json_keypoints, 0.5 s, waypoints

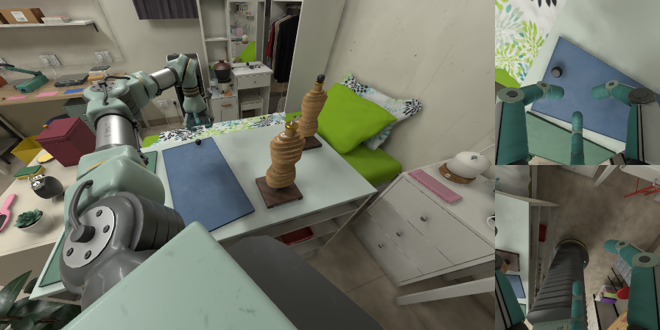R 572 -259 349, 0 0 -100, -70 -71 0, 131, tips 0 -112 126, 47 27 146, -47 27 146. L 413 658 130, 0 -1 -100, 62 -79 1, 45, tips 0 31 133, 26 -15 133, -26 -15 133. Base. Head 43 45. Camera 85 58 543, 51 48 -71, 68 -73 0
{"right": {"points": [571.7, -258.9, 469.1, 624.7, -205.1, 349.2, 518.6, -312.0, 349.0], "thumb": [0.0, -111.6, 126.1], "index": [46.9, 27.1, 146.4], "middle": [-46.9, 27.1, 146.5]}, "left": {"points": [412.2, 660.0, 250.3, 432.8, 633.0, 130.7, 392.8, 683.8, 129.9], "thumb": [0.0, 30.6, 132.9], "index": [26.5, -14.7, 132.6], "middle": [-26.0, -15.3, 132.8]}, "base": [0.0, 0.0, 0.000], "head": [0.751, 0.785]}

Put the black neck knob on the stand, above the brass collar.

{"right": {"points": [572.0, -258.9, 469.0, 625.0, -205.1, 349.1, 518.8, -312.0, 348.9], "thumb": [0.0, -111.1, 126.4], "index": [47.0, 27.2, 146.3], "middle": [-46.7, 26.9, 146.3]}, "left": {"points": [411.4, 713.9, 180.2, 432.1, 687.8, 60.5, 391.4, 737.8, 59.9], "index": [26.6, -14.9, 132.7], "middle": [-26.2, -14.6, 132.9]}, "base": [0.0, 0.0, -0.001]}
